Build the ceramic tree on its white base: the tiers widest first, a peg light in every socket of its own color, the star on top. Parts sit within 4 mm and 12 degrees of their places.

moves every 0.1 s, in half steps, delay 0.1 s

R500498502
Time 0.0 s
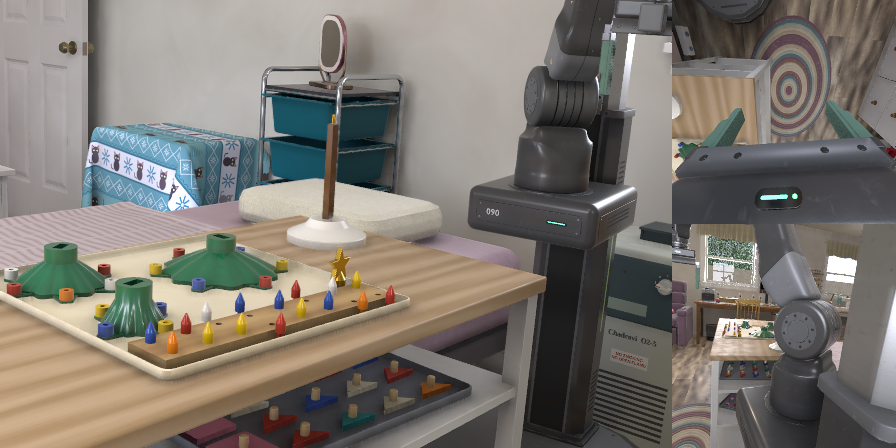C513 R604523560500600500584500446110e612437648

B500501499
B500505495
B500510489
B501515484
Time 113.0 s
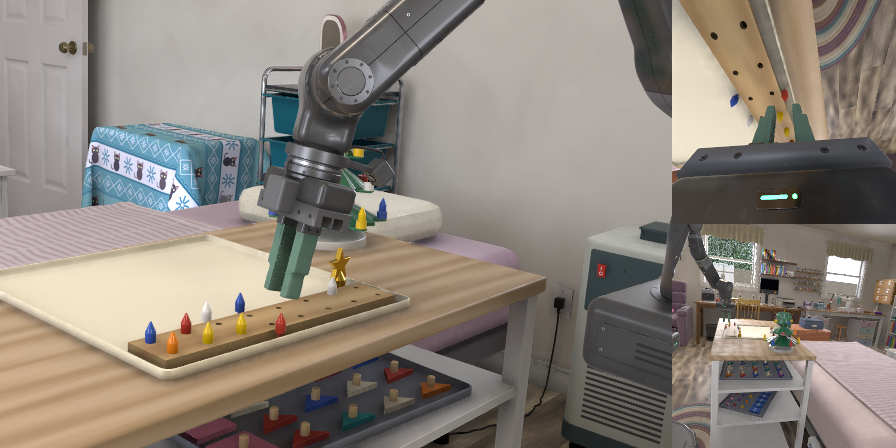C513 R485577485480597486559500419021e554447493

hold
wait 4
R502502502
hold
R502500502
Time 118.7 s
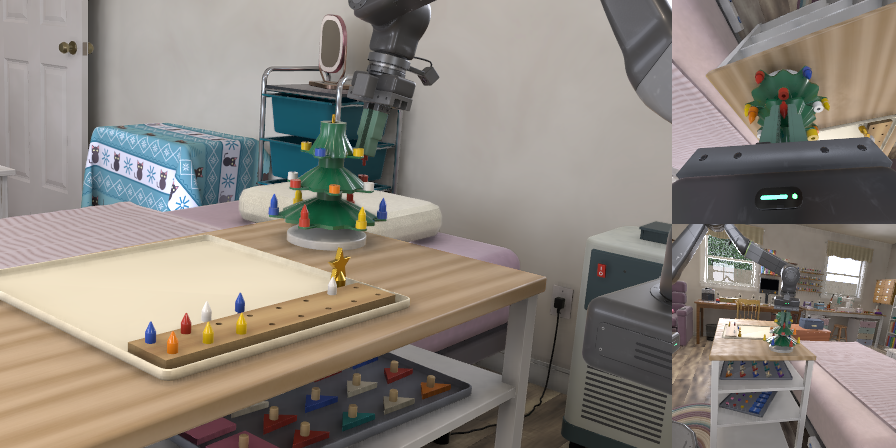C513 R511556617480597486559500419010e567452559

hold
R500500498
R501500496
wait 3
R500514500
R500526500
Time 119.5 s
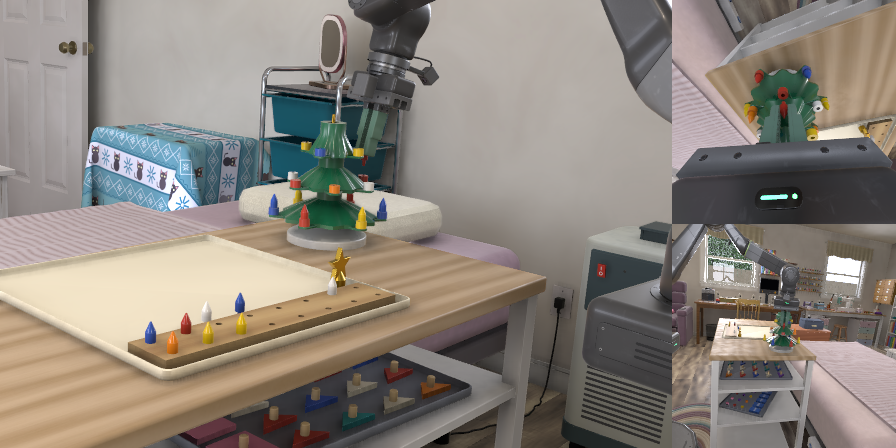C513 R511556617480597486559500419010e567452559

R500524500
R502512498
R502506498
hold
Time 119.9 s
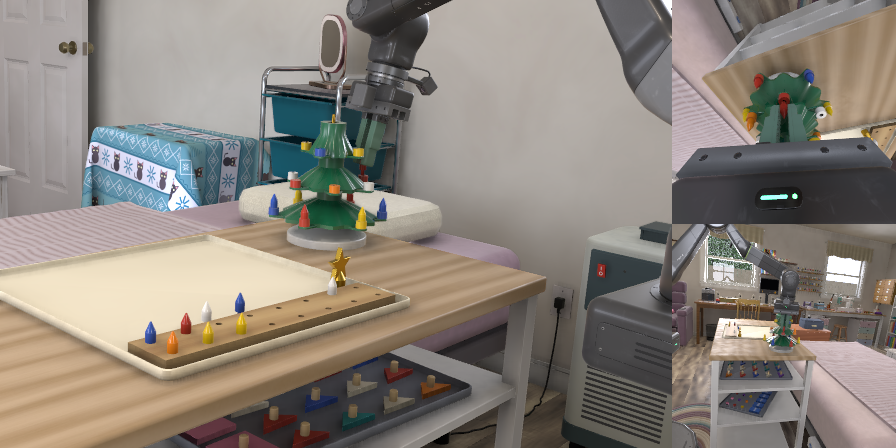C513 R511561617480597485559500419010e566453560

R500504498
R500506498
R500508498
R502508498
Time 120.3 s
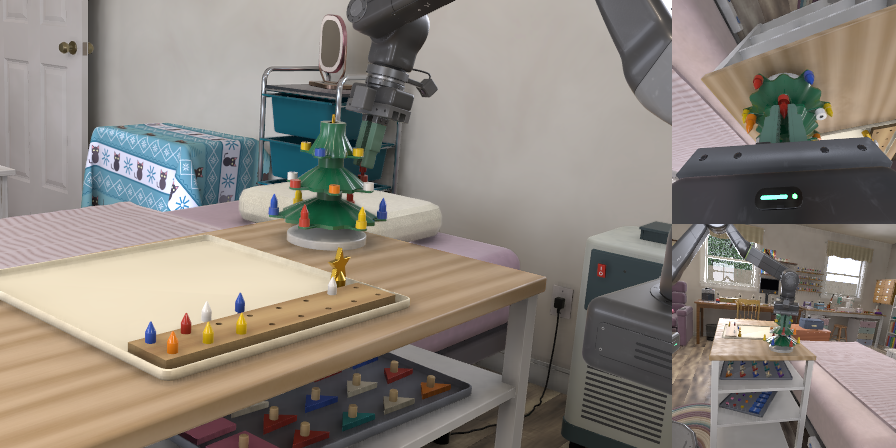C513 R510561617480597486559500419010e565454561

R502506498
R502506498
hold
hold
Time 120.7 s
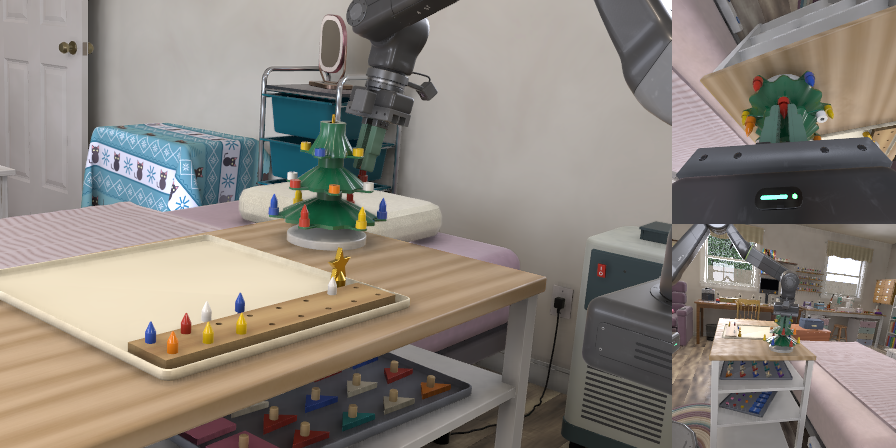C513 R511563617480597486559500419010e565454561

hold
R500502498500500500512
hold
hold
hold
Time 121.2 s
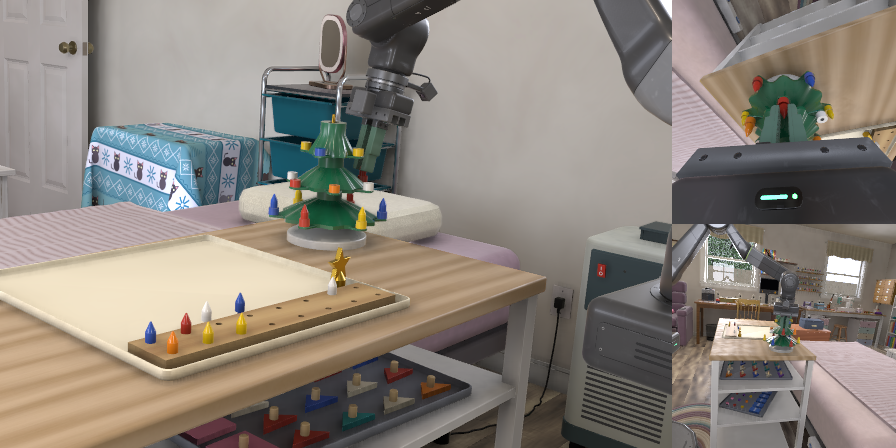C513 R511563617480597486559500419012e565454561

hold
hold
R504490501
R507472504
R515448499500504500500
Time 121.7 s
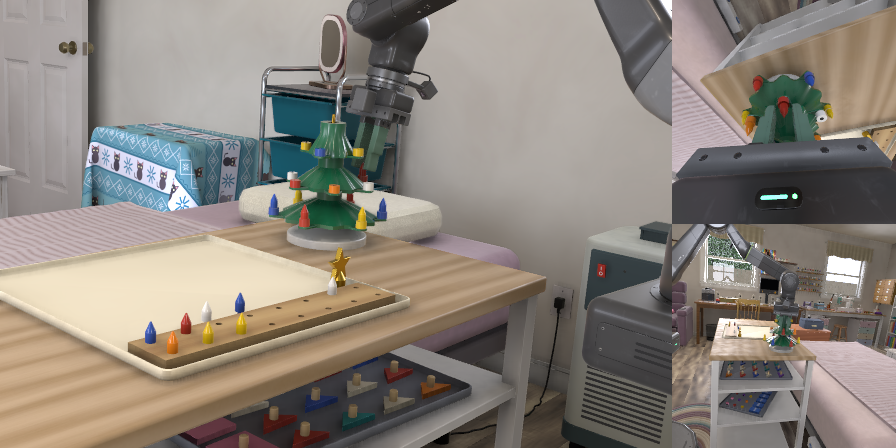C513 R511561617480597485559500419022e565454561

R519428488500510500500
R522426466500520500500
R522442441500530500500
R515466425500536500500
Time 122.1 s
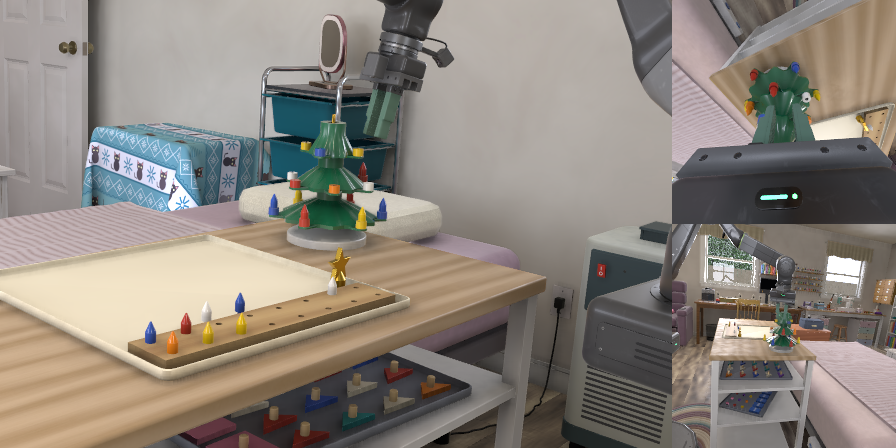C513 R515547613478597488549500413022e572446554

R504490421500538500500
R494508419500538500500
R490518418500536500500
R488522417500536500500
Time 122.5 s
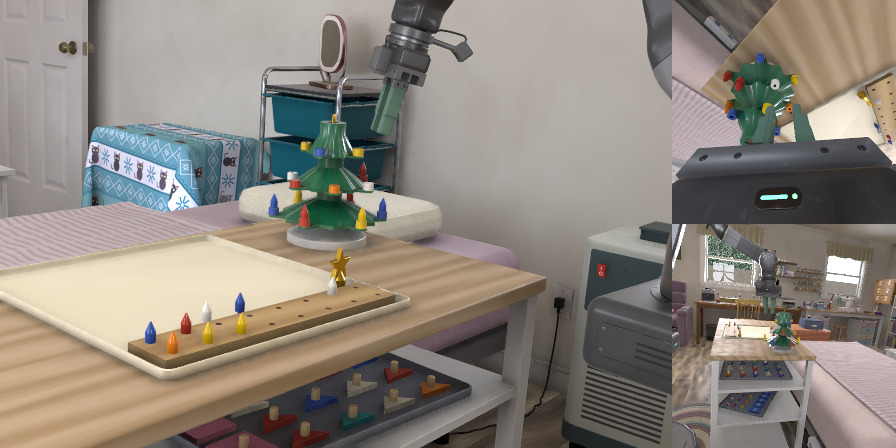C513 R515545595476597495522500402022e579437540

R486524419500538500500
R484528418500538500500
R482530416500538502500
R482532416498538502500
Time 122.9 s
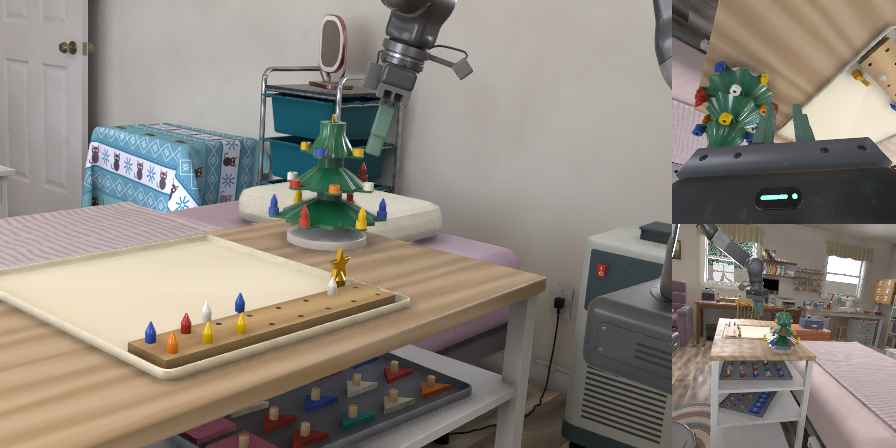C513 R511551577476597502493501400022e580434530

R482532418498538500500
R482532418500538500500
R482534416500538500500
R482534416500538502500
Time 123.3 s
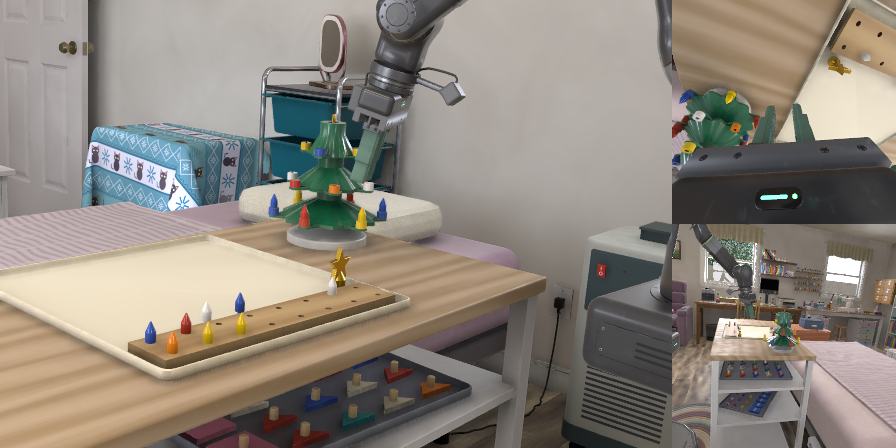C513 R507557558477597509465501406022e576434522

R482534418500538502500
R484534418498540502500
R484538418498540500500
R484540418500538500500
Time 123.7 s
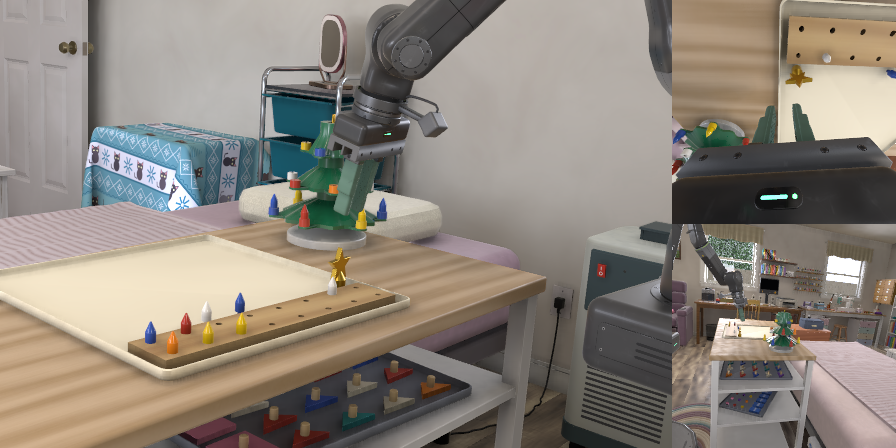C513 R503565540481597515439500421022e570437513

R483546420500536502500
R488548434498530502500
R493544457498522502500
R497530479500512502500
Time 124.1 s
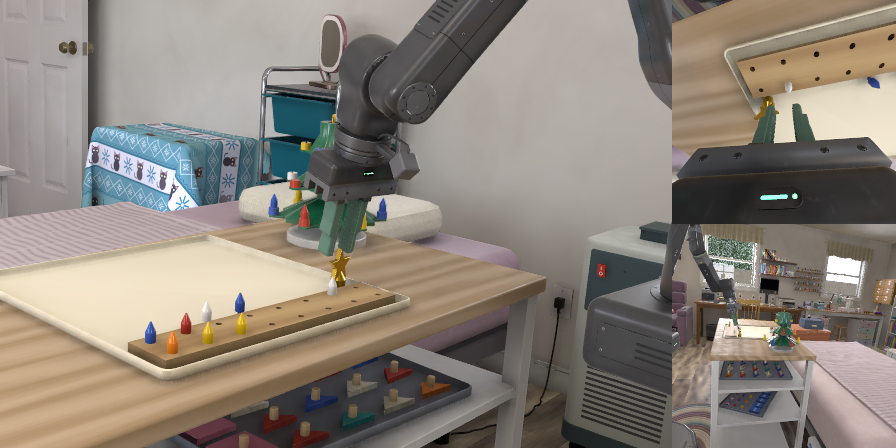C513 R500575524485597520422500438022e560442504

R500514492
hold
hold
hold
hold
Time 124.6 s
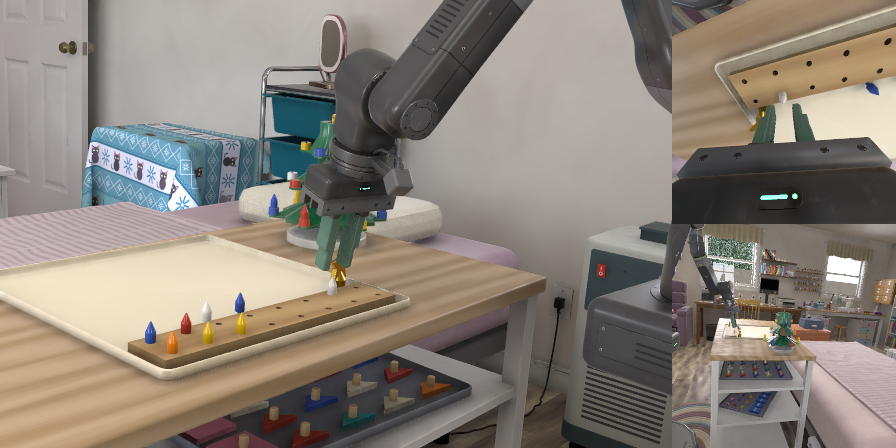C513 R499578522485597520420500440022e557444502

R502500502
hold
R502502502
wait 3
R504512499
R504524499
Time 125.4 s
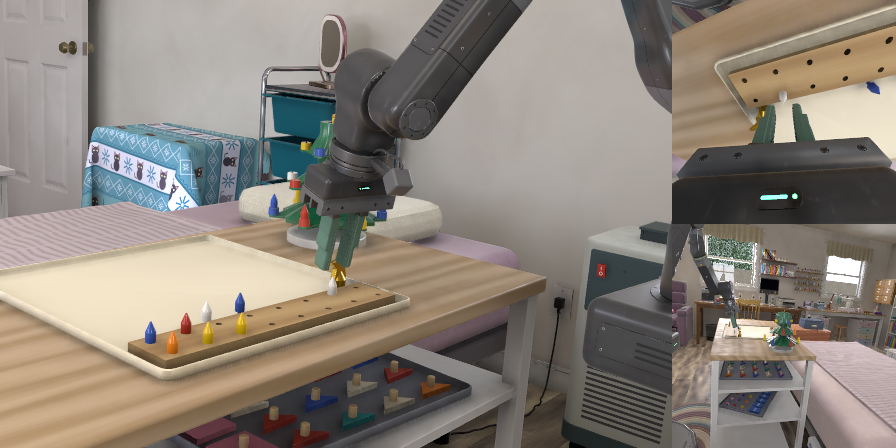C513 R499578522485597520420500441022e557444502

R502528498
R502526500
R502522500
R502514500500500500486
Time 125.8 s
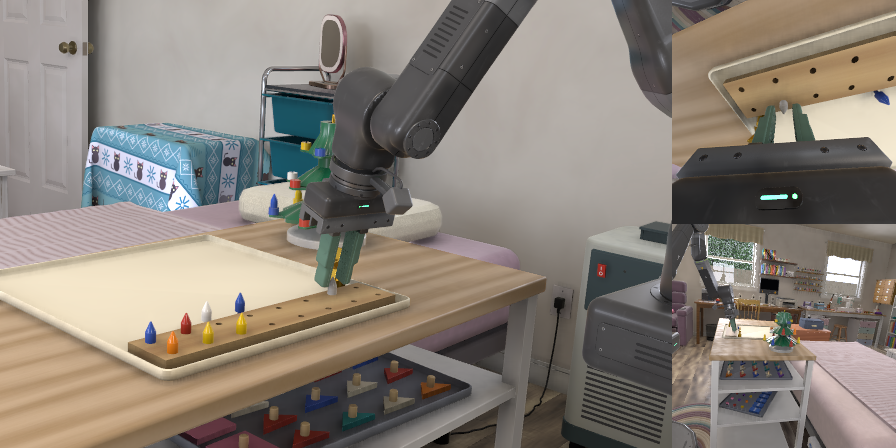C513 R499584522485597520420500440022e552447501

R502508500
hold
R502502500
R502502500
